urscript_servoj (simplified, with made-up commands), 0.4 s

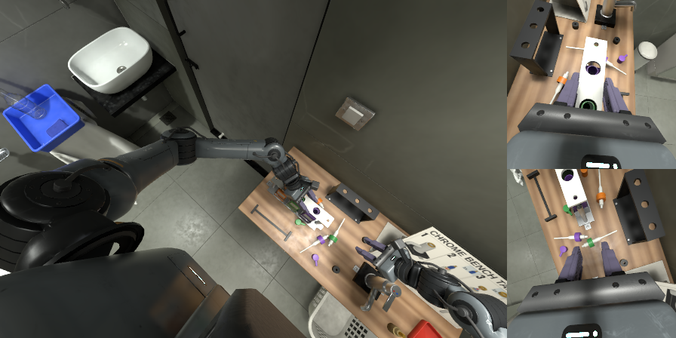R joints 74 68 -108 104 -38 9 -137, 420 -286 1102, 10 49 -87, 98 -19 0, 37. L joints 36 24 -64 83 -49 -6 -153, 426 -62 1058, -1 -75 -66, -100 2 0, 45. Torso joints 711. Base. Camera 200 34 1816, 24 21 -95, 66 -76 0
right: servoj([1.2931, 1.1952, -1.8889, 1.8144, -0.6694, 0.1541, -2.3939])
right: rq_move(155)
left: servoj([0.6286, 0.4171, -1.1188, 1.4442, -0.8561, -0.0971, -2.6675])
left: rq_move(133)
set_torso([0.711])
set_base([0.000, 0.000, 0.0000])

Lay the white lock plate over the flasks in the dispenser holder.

left: servoj([0.6202, 0.4032, -1.1343, 1.3981, -0.8318, -0.0794, -2.7019])
left: rq_move(157)
set_base([0.000, 0.000, 0.0003])
